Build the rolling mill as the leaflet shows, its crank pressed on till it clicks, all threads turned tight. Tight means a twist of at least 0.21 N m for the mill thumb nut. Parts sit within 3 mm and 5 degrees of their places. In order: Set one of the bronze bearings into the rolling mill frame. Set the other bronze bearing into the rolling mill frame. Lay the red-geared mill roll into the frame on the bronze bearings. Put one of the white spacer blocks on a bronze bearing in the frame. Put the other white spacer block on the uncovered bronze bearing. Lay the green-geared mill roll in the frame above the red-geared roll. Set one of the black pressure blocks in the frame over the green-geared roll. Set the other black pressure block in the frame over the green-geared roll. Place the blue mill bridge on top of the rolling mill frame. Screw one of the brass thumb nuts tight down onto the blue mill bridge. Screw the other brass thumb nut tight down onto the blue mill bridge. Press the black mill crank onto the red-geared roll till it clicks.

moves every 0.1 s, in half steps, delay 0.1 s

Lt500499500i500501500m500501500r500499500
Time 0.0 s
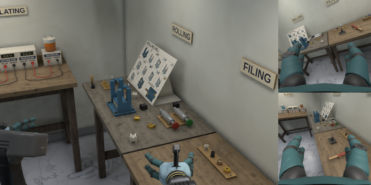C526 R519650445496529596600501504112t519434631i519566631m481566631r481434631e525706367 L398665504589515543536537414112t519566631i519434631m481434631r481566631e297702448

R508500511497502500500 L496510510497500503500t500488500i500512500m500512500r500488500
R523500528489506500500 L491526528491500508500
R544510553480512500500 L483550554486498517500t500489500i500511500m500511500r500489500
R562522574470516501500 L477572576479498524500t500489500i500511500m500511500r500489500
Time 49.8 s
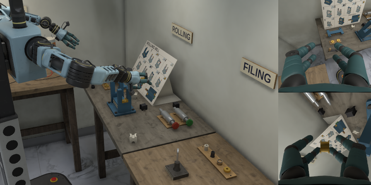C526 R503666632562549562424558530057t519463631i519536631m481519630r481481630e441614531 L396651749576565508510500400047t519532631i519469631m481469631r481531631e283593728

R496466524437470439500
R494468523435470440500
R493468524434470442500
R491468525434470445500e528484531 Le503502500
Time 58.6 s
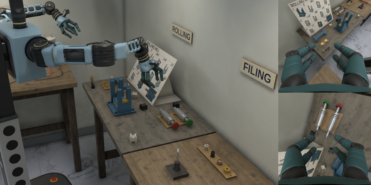C526 R518666630541591501431532435047t519469631i519532631m481531631r481469631e460605562 L396634749569564468458500409047t519532631i519469631m481469631r481531631e288606735

hold
hold
R499500499 L499498496
R497500500
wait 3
L500500497
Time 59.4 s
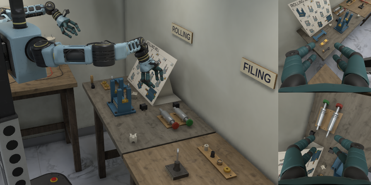C526 R518666630541591501431532435047t519469631i519532631m481531631r481469631e460605562 L396634749569564468458500409047t519532631i519469631m481469631r481531631e288606735

R499506499e501508504 L500508497e503510503
R499518499e501522504 L499520499e503524503
R499536499e501538504 L497536497e501540501
R500554497e501552504 L497552497e501552501
R500566497e501560504 L497564497e501558501
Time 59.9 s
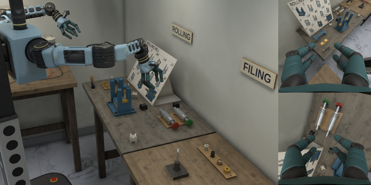C526 R518670630541591501431532435047t519469631i519532631m481531631r481469631e460610562 L396637749569564468458500409047t519532631i519469631m481469631r481531631e288610735

R499568499e501562504 L499568499e501560501
R499564499e501560504 L499564499e503560503
R497558497e500558503 L499558499e503558503
R497556497e500556503 L499554499e503558503
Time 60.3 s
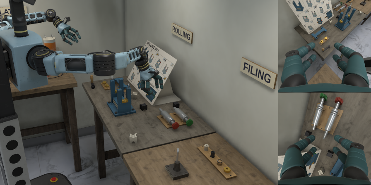C526 R518680630541591501431532435047t519469631i519532631m481531631r481469631e460619562 L396648749569564468458500409047t519532631i519469631m481469631r481531631e288619735

R497554497e500558503 L499554499e503558503
R499554499e501558504 L497556497e503560503
R499554499e501558504 L497556497e503560503
R499554499e501556504 L499554499e501558501
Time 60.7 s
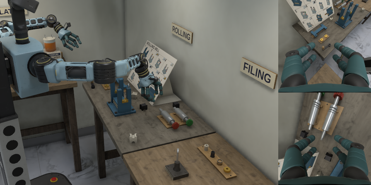C526 R518689630541591501431532435047t519469631i519532631m481531631r481469631e460628562 L396656749569564468458500409047t519532631i519469631m481469631r481531631e288628735

R499552499e500554503 L500550497e503556503
R500546497e500552503 L500544497e503554503
R500534497e500544503 L500534497e503550503
L499518499
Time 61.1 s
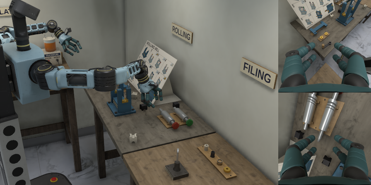C526 R518697630541591501431532435047t519469631i519532631m481531631r481469631e460636562 L396664749569564468458500409047t519532631i519469631m481469631r481531631e288636735

hold
hold
hold
R516494485504510507500
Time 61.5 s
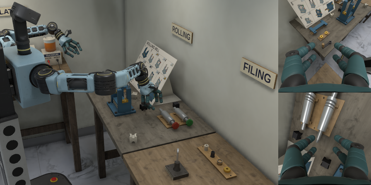C526 R518699630541591501431532435047t519469631i519532631m481531631r481469631e460638562 L396666749569564468458500409047t519532631i519469631m481469631r481531631e288638735

R537488469508520514500
R564478448515534524500
R579474432521542530500
R581482431522544531500
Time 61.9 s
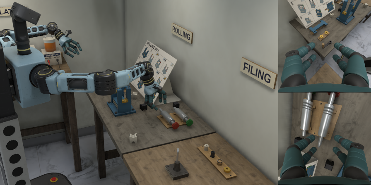C526 R526696624532595502420528447047t519469631i519532631m481531631r481469631e460638563 L396666749569564468458500409047t519532631i519469631m481469631r481531631e288638735

R570498439521540527500
R547518459515528518500
R526532477508518511500
R511528489
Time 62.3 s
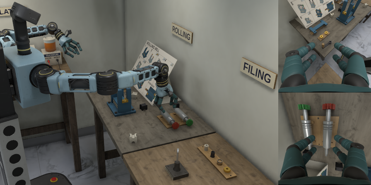C526 R535698616520598507409521465047t519469631i519532631m481531631r481469631e461640568 L396666749569564468458500409047t519532631i519469631m481469631r481531631e288638735

R501518496501504501500
hold
hold
hold
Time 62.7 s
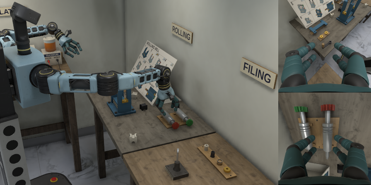C526 R535700616519598507408520467047t519469631i519532631m481531631r481469631e462641568 L396666749569564468458500409047t519532631i519469631m481469631r481531631e288638735

R497516497
R496534499
R496548499
R497550500501498499500
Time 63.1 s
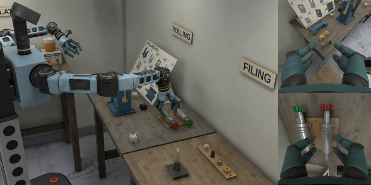C526 R535704616519598507408520467047t519469631i519532631m481531631r481469631e462643568 L396666749569564468458500409047t519532631i519469631m481469631r481531631e288638735

R497546500
R497540500
R497528497
hold
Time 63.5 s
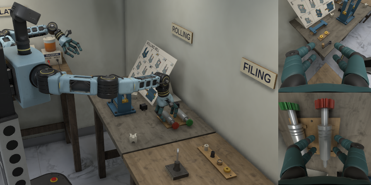C526 R535711616519598507408521466047t519469631i519532631m481531631r481469631e462645568 L396666749569564468458500409047t519532631i519469631m481469631r481531631e288638735

hold
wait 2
Rt500505500i500495500m500495500r500505500
hold
Rt500505500i500495500m500495500r500505500
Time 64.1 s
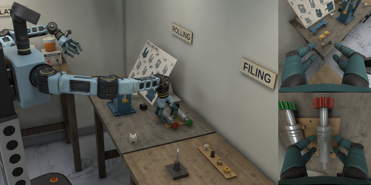C526 R535711616519598507408521466043t519471631i519530631m481529631r481471631e462646568 L396666749569564468458500409047t519532631i519469631m481469631r481531631e288638735

Rt500506500i500495500m500494500r500505500
Rt500506500i500495500m500494500r500505500
Rt500506500i500495500m500494500r500506500
Rt500500499i500495500m500499500r500502500
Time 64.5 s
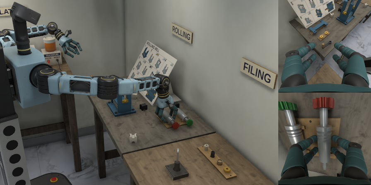C526 R535711616520598508408521466032t519476632i519524631m481523631r481476631e462646568 L396666749569564468458500409047t519532631i519469631m481469631r481531631e288638735

Rt500503499i500498499m500497499r500502499
Rt500511496i500486495m500484494r500515495
Rt500521493i500474489m500471488r500528488
Rt500526489i500466483m500464482r500536482
Rm500465482
Rt500524490r500534483
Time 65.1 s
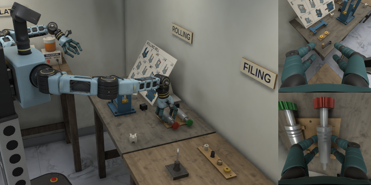C526 R535712616520598508408521466027t519478631i519521630m481521631r481478631e462646568 L396666749569564468458500409047t519532631i519469631m481469631r481531631e288638735

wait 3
R497484500e501488504
R496470499
R489450500
R479434501
R453432501
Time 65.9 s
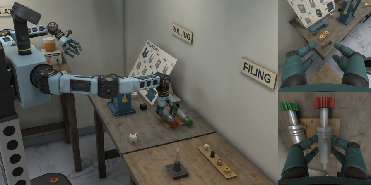C526 R534707616519598508408521466027t519479630i519522631m481521631r481478631e461643567 L396666749569564468458500409047t519532631i519469631m481469631r481531631e288638735

R434444501
R431460501 L496500499
R438474500
R460484500
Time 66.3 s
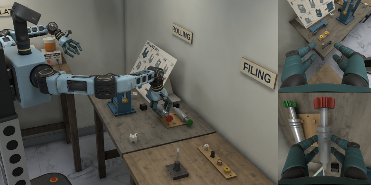C526 R525701616520598508408521466027t519479630i519522631m481521631r481478631e459640558 L396666749569564468458500409047t519532631i519469631m481469631r481531631e288638735

R477488500499500501500
hold
R494492500
hold
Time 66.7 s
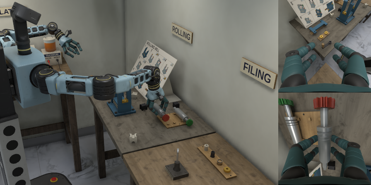C526 R522700616519598507408520466027t519479630i519522631m481521631r481478631e458640557 L396666749569564468458500409047t519532631i519469631m481469631r481531631e288638735

hold
hold
hold
R494492500
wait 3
R497490500
R497486500e500492503 L496492499
R497474500e501478504 L496482499e503488503
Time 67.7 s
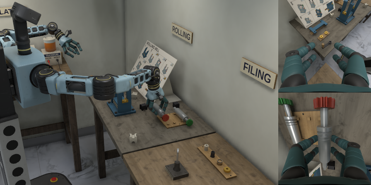C526 R522700617519598507408520466027t519479630i519522631m481521631r481478631e458640557 L396666749569564468458500409047t519532631i519469631m481469631r481531631e288638735

R496460499e500464503 L496468499e503472503
R496446499e500450503 L496452499e504456504
R496434499e500440503 L496440499e506446503
R496422499e500436503 L497428500e507444504
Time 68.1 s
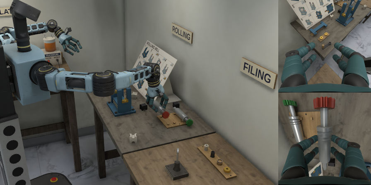C526 R522694617519598507408520466027t519479630i519522631m481521631r481478631e458634557 L396660749569564468458500409047t519532631i519469631m481469631r481531631e288632735

R497422500e500438503 L497430500e507446504
R496430501e500442503 L497436500e504448504
R497434500e501442504 L496440499e503448503
R497436500e500440503 L496442499e503446503
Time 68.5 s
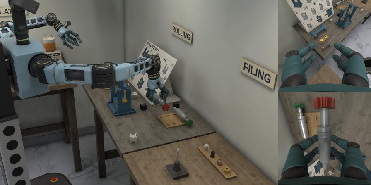C526 R522684617519598507408520466027t519479630i519522631m481521631r481478631e458625557 L396649749569564468458500409047t519532631i519469631m481469631r481531631e288623735

R496434499e500438503 L496440499e503442503
R496430499e500436503 L496438499e504440504
R496430499e500436503 L496438499e503440503
R496428499e500436503 L496436499e504440504
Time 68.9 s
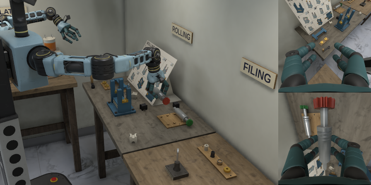C526 R522674617519598507408520466027t519479630i519522631m481521631r481478631e458615557 L396640749569564468458500409047t519532631i519469631m481469631r481531631e288614735

R496428499e501436504 L497436500e504440504
R494428500e501436504 L496434501e506440503
R496432501e501438504 L494438500e504442504
R496432501e501438504 L494440500e503442503
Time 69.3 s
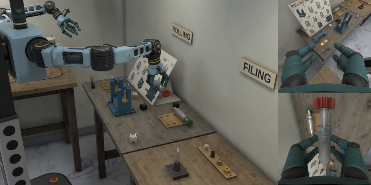C526 R522664617519598507408520466027t519479630i519522631m481521631r481478631e458605557 L396630749569564468458500409047t519532631i519469631m481469631r481531631e288604735

R497436500e501438504 L496444499e503440503
R496444499e501440504 L496452499e503440503
R496458499e501456504 L496464499e504454501
Re501474504
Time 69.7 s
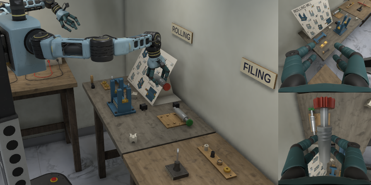C526 R522656617519598507408520466027t519479630i519522631m481521631r481478631e458596557 L396622749569564468458500409047t519532631i519469631m481469631r481531631e288595735

hold
Rt500523491
hold
hold
R482492507
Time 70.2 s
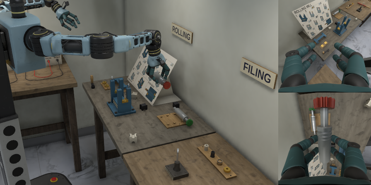C526 R522656617519598507408520466027t519479631i519522631m481521631r481478631e458595557 L396621749569564468458500409047t519532631i519469631m481469631r481531631e288593735

R469494517
R445496535
R428496549
R408494563
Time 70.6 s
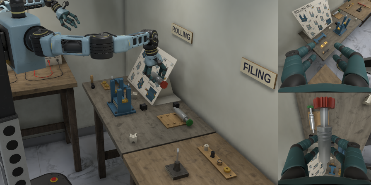C526 R516656621519598507408521466027t519479631i519522631m481521631r481478631e458595557 L396621749569564468458500409047t519532631i519469631m481469631r481531631e288593735

R395492573
R388492580e507490521
R384494582e510490530
R384496582e513490541
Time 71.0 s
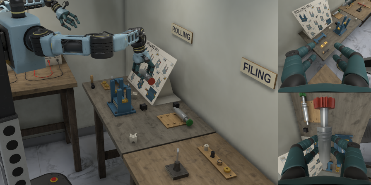C526 R500656633520598507408521466027t519479631i519522631m481521631r481478631e459594559 L396621749569564468458500409047t519532631i519469631m481469631r481531631e288593735

R385498580e513492544
R385504580e514494554
R387512579e514498559
R395528570e512502567
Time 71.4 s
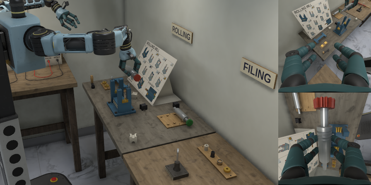C526 R483658646520598507408521466027t519479631i519522631m481521631r481478631e461594566 L396621749569564468458500409047t519532631i519469631m481469631r481531631e288593735

R409544562
R435552542
R462550524501498499500
R482534507
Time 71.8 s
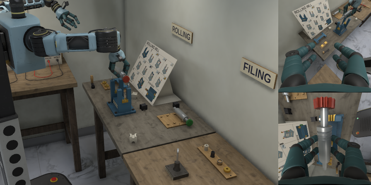C526 R471666654520598507408521466027t519479631i519522631m481521631r481478631e463596575 L396621750569564468458500409047t519532631i519469631m481469631r481531631e288594735

hold
hold
R497496497
hold
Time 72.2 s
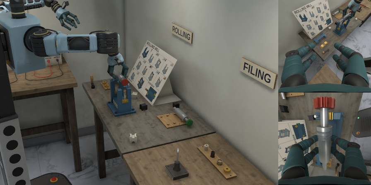C526 R471669655520598507409521465027t519479631i519522631m481521631r481478631e463597576 L396621749569564468458500409047t519532631i519469631m481469631r481531631e288594735

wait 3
R499492496
hold
R499492496
hold
hold
R499510493
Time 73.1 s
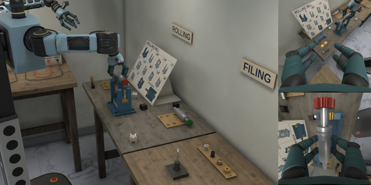C526 R471668654520598507409521465027t519479631i519522631m481521631r481478631e463597575 L396621749569564468458500409047t519532631i519469631m481469631r481531631e288594735

R501530490
R501552490496500499500
R500566492492500497500
R499572496487500496500
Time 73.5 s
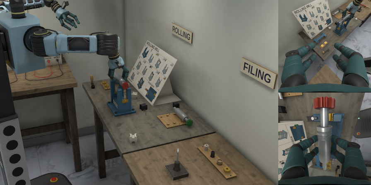C526 R472676653521598506409521465027t519479631i519522631m481521631r481478631e463600577 L396621749569564468458500409047t519532631i519469631m481469631r481531631e288594735

R497574497487500496500
R496564499
R496550499e498518524
R494536497
